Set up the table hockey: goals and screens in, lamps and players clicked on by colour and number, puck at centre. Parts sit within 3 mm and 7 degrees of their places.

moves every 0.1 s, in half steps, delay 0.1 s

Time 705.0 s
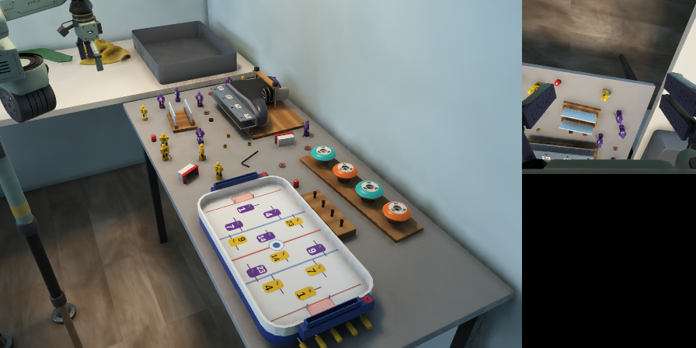C535 R358646619500600500443500582120e273611602

hold
R509504494500504500500
R524512483500508500464
R536518477500518500500
R538520475500528500500
R534516477500536500500
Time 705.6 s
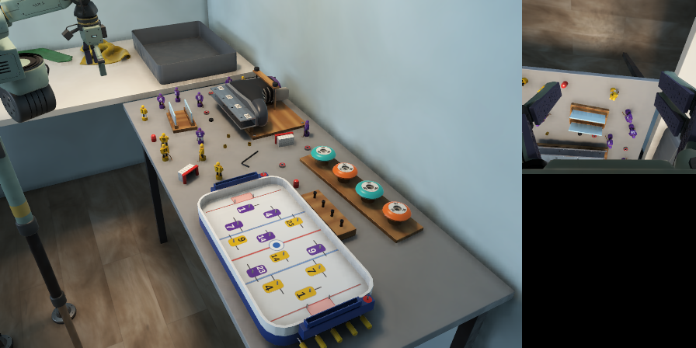C535 R363648615500600500450500587107e276611604

R531514478500540500500e527510528
R529514480500540500500e522500519
R527514481500538500500e517484508
R527514481500538500500e517484508
R527512481498538500500e521498517
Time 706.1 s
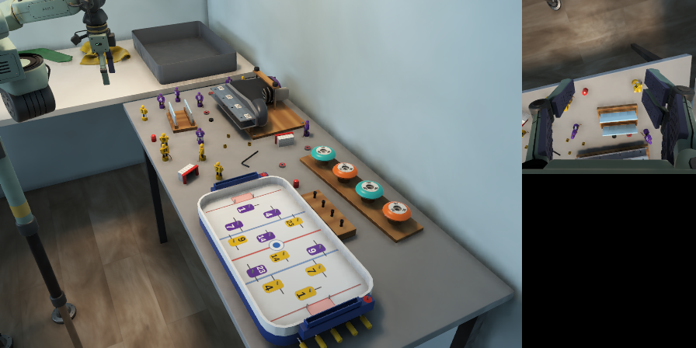C535 R371652610500600500483500598084e283611610

R527514481498540500500e525514526
R527514481500538498500e527518526
R527514479500538498500e529516525
R527512481500538500500
R525512481500538500500
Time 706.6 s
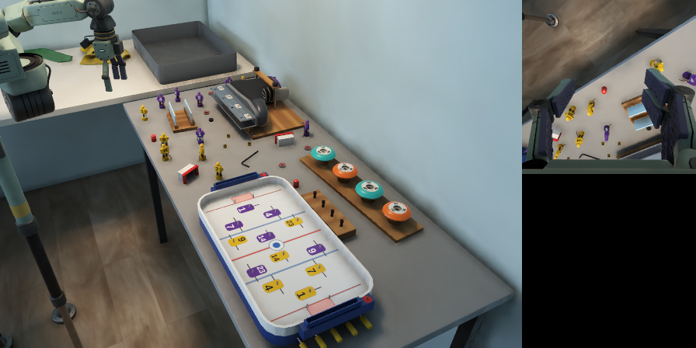C535 R378656605500600500517500599084e290613616

R527514479500540500500
R527514479500540500500
R527514481500538500500e534512522
R525512481500538500500e528498514
R525512481500538500500e523480505
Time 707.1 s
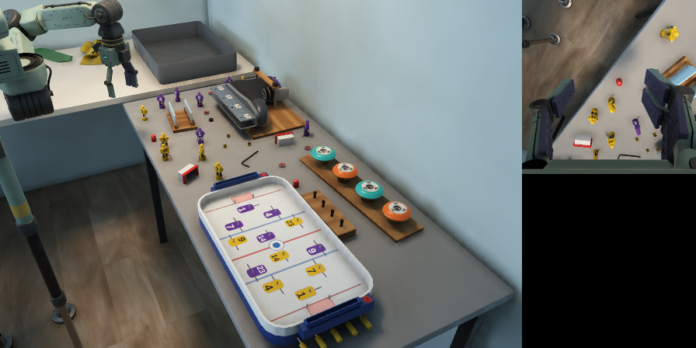C535 R385659600500600500550500586084e299617622

R525512481500538500500e523482505
R525514479500538500500e530498513
R525514479500538498500e535510516
R525514479500538498500e535516518
R525512481500538500500e539514517
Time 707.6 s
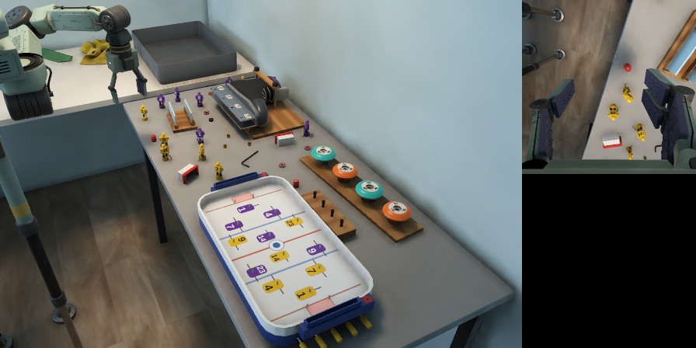C535 R391663594500600501577500564084e307615625

R525512481498538500500e537518516
R525514479498538500500e540516515
R525514479500538500500e540516515
R525512479500538500500e540514513
R525512479500538500500e538514512
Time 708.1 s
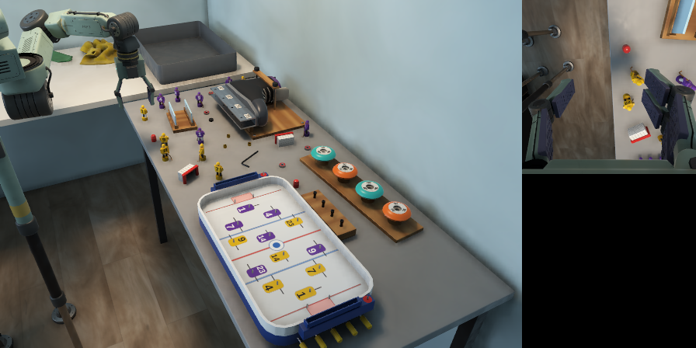C535 R398666589500600500594500534084e317619629

R525514479500538500500e541514511
R525514479500538500500e539514510
R525514479500538498500e540514506
R525512479500540498500e540514506
R523512476500540500500
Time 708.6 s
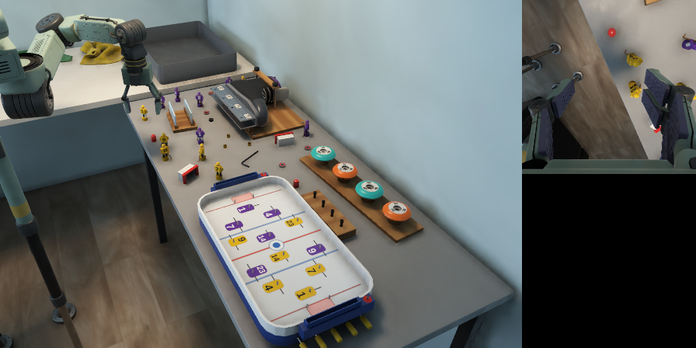C535 R404670583500600500600500500084e328622631

R523512478500538500500
R523514478500538500500
R523514478500538500500
R525514479500538500500e539508500
R525514477500538500500
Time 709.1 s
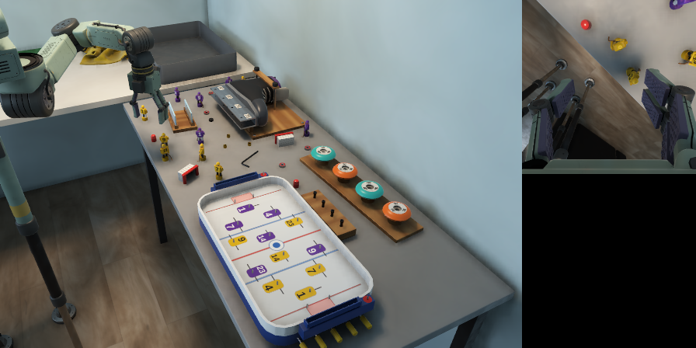C535 R410673578500600500594500466084e339627632

R523512478500538500500
R523512476500538498500
R523512478500538498500
R521514478498538500500
R523514478498538500500
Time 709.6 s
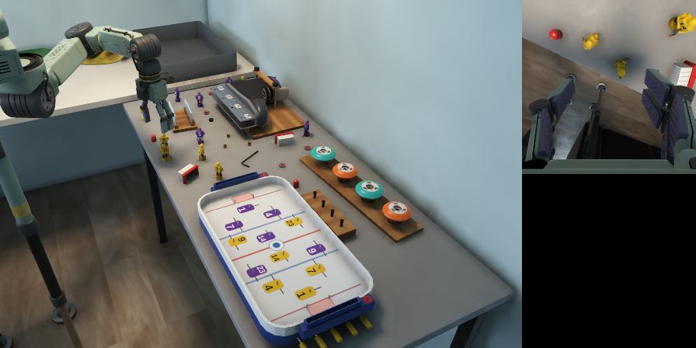C535 R416676572500600500577500436084e350630632

R523514476500538500500e538510494
R524512474500540500500e539502492
R522512476500540500500
R521514478500538500500
R522514476500538498500
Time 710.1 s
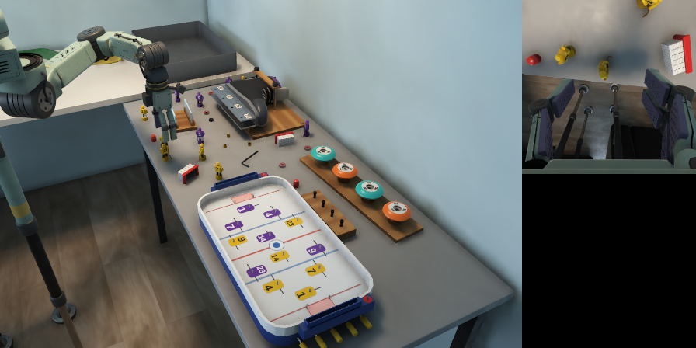C535 R422680566499600500550500413084e359632630

R523512476500538498500
R523512476500538500500
R522514476500538500500
R522514476500538500500e534506487
R522514476500538500500e529504490
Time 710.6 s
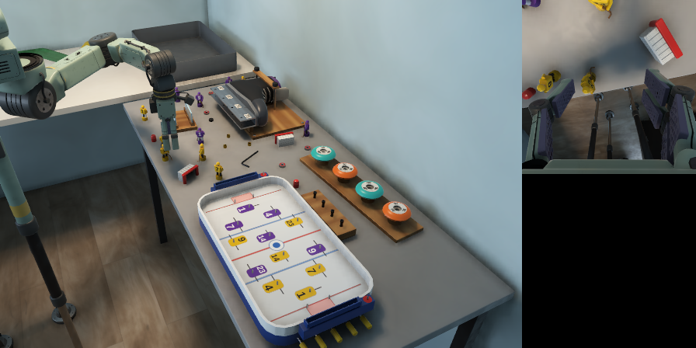C535 R428684559500600500514500401084e371636626

R522512476500538500500e529508490
R522512476498538498500e530512486
R522514476500538498500e530510486
R522514476500538500500e530510486
R522512476500538500500e530504484
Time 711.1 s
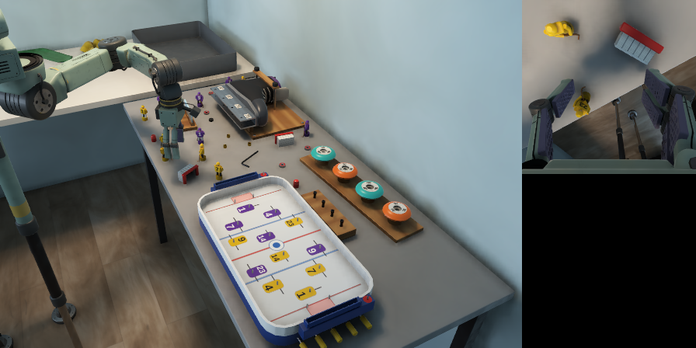C535 R433687553500600500483500402084e377638624

R522512474500538500500
R520514474500538500500
R522516472498538500500
R528518465498538500500
R530518465500528498500
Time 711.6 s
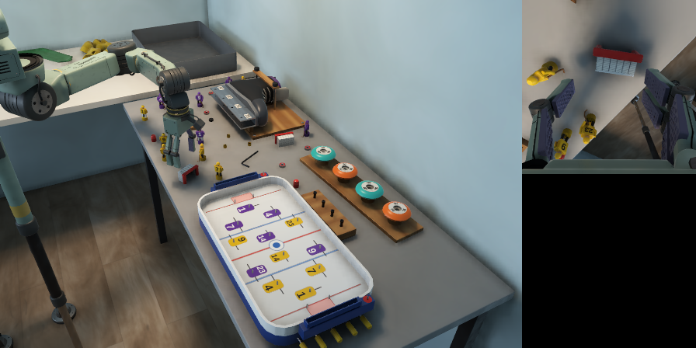C535 R439691546500600500450500413084e385640619

R523516470500516498500
R514510483
R506504491
hold
hold
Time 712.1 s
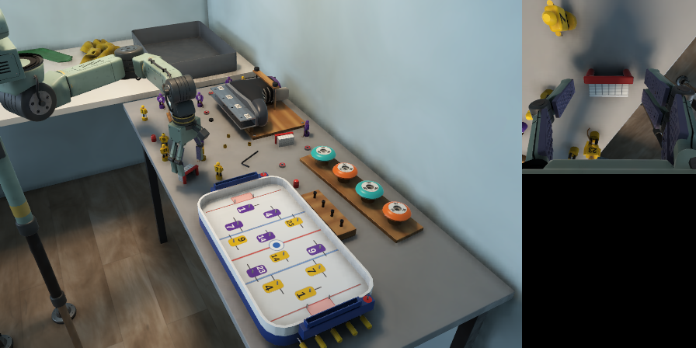C535 R443693541500600500441500419084e392642614

R500502500
R500512500
R502524500e498504500
R502530500
R502532500
R500526500
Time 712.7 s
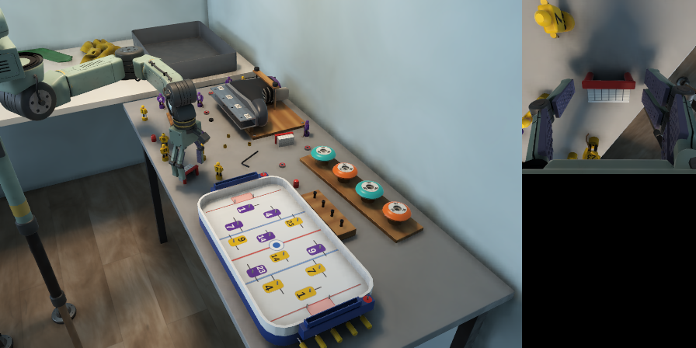C535 R444698541500600500441500419084e391644614

R500516500
R500506500
hold
hold
R500500500500502500460
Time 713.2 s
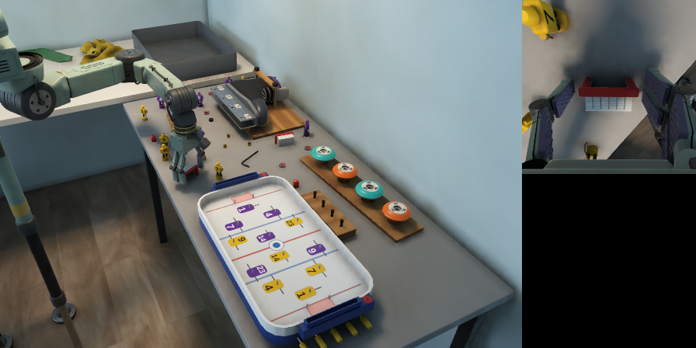C535 R444701541500600500441500419084e391645614

R500500500500502500460
R500500500500500500460
R500500500500500500460
R500500500500500500460
R500500500500500500490
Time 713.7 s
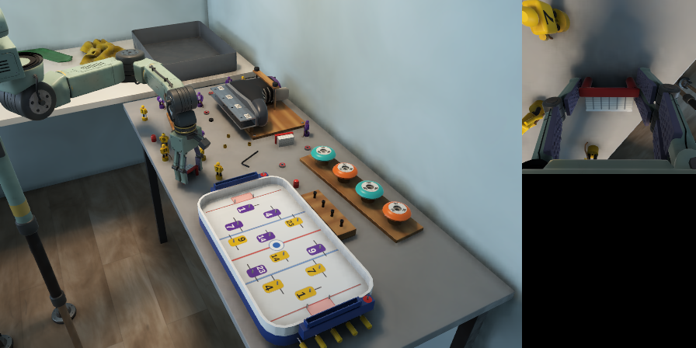C535 R444701541500600500441500419066e391645614

R500500500500500500490
R500500500500500500490
R500492500
R500476500
R497454503
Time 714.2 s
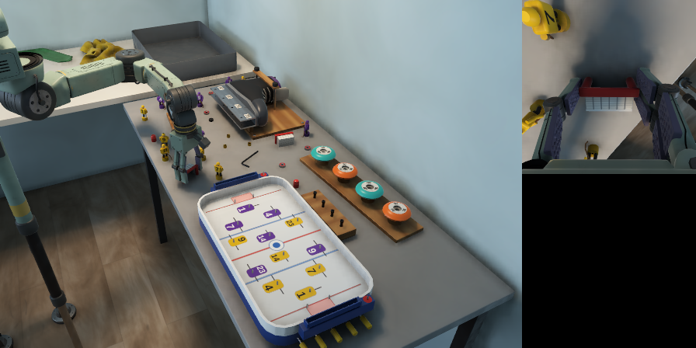C535 R444700541500600500441500419066e391645614

R492434509500504502500
R483424523500508502500e483460513
R471424539500512500500e464460525
R458438552500514500500e445472535
R452454563500514500500e432486541
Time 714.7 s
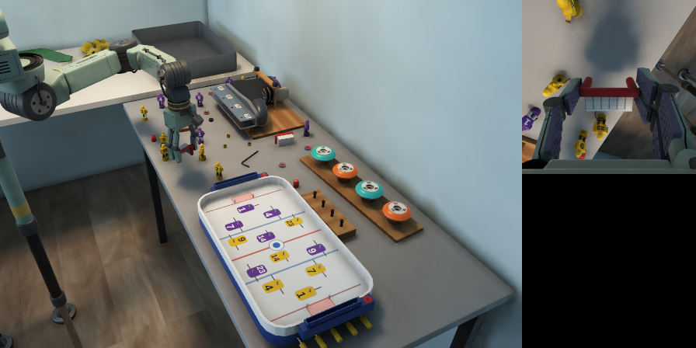C535 R439683546501600500436500423066e387637617

R449468565502512502500e430492538
R455478556502510502500
R466486544502508502500e453496521
R477490530e462488516
R486494517500502500500e474480509
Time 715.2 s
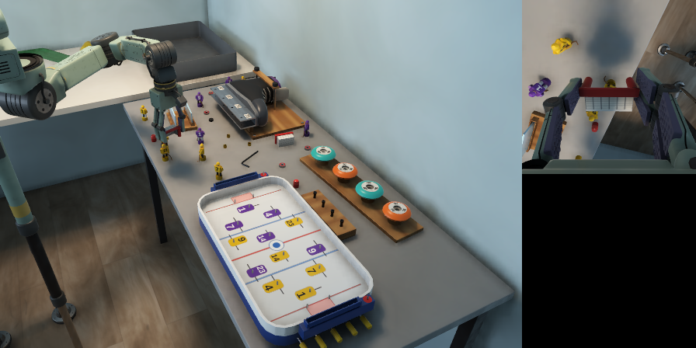C535 R428676561500600500429500430066e369635627

R494496507
hold
hold
hold
B500499500
B501496499
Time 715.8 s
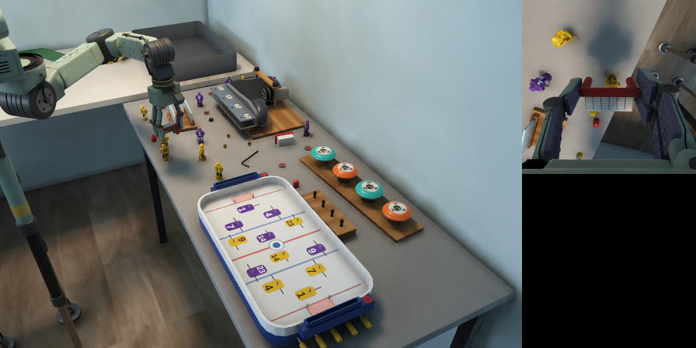C535 R427675562500600500429500430066e368633627

B503491497
B505485496
B506480494
B507476493
B508472492
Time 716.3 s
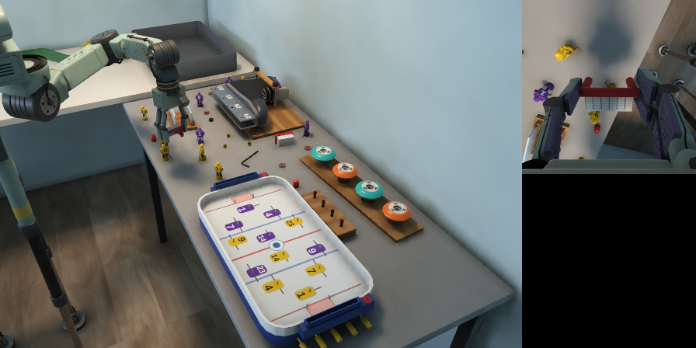C535 R432675557500600500428500431066e373633623

B510468491
B511465490
B511462489
B512459488
B513457488
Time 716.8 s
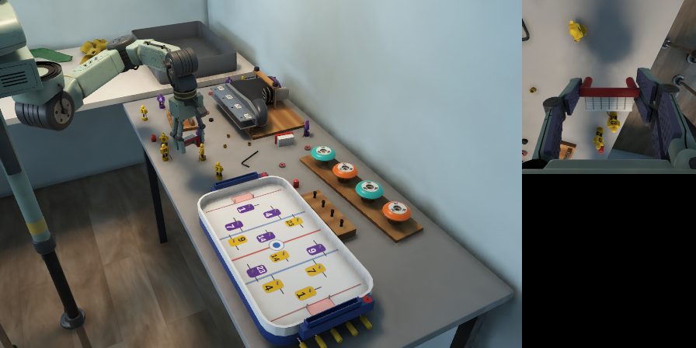C535 R448675541500600500426500433066e391633609

B513456488
B513454487
B513454487
B513455487
B513455487
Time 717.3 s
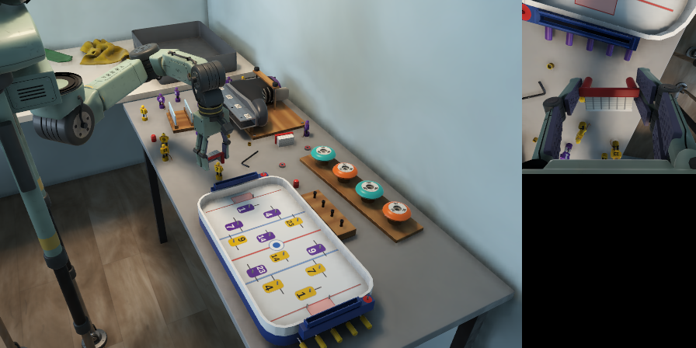C535 R467675518500600500423500437066e414633589

B513456487
B513458488
B512461489
B510464490
B509467490
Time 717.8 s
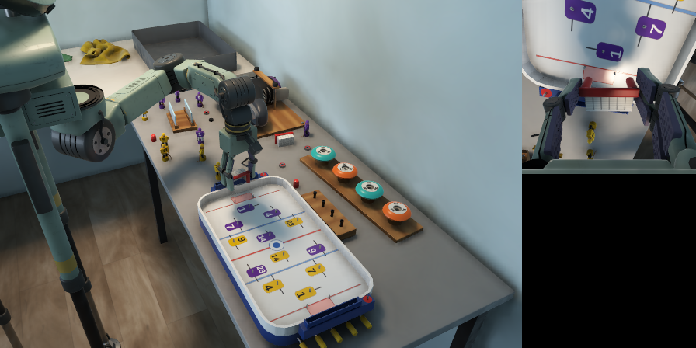C535 R486675496500600500420500440066e435633569

B509471491
B508475493
B506480495
B505484496
B503489496
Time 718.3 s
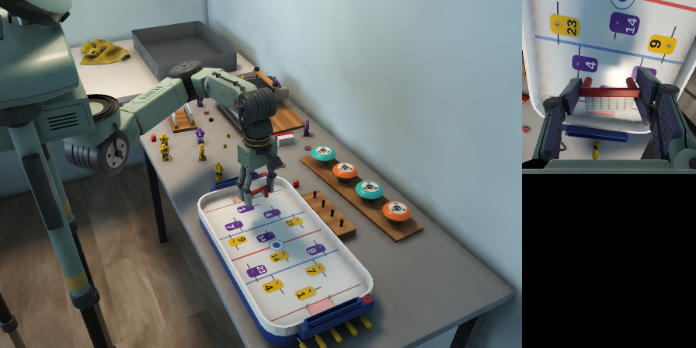C535 R497675480500600500418500442066e450633554

B502494498
hold
hold
hold
hold
